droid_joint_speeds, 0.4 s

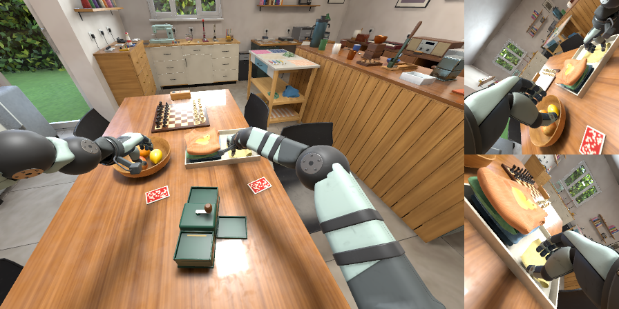R joints 109 -4 42 52 27 -5 -31, 715 5 843, 18 5 -98, 94 27 19, 30, tips 13 18 105, 17 61 105, 3 61 105, -11 61 102. L joints 162 58 38 126 49 12 -34, 511 262 1000, 33 -3 -94, -94 7 -33, 37, tips 12 -15 104, 18 -64 106, 3 -64 105, -11 -65 102. Torso joints 600. Base. Head 0 42. Camera 138 2 1340, 74 0 -67, 0 -100 0

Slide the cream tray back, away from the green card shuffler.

[0.35, 0.40, 0.14, 0.63, 0.04, 0.21, -0.06, 0.22, 0.000, -0.036, 0.000, 0.000, 0.034, 0.000, 0.000, 0.033, 0.000, 0.000, 0.035, 0.000, 0.00, 0.00, 0.00, 0.00, 0.00, 0.00, -0.01, 0.12, 0.000, 0.036, 0.000, 0.000, -0.035, 0.000, 0.000, -0.033, 0.000, 0.000, -0.036, 0.000, -0.001, 0.000, 0.000, 0.000, 0.00, 0.00]
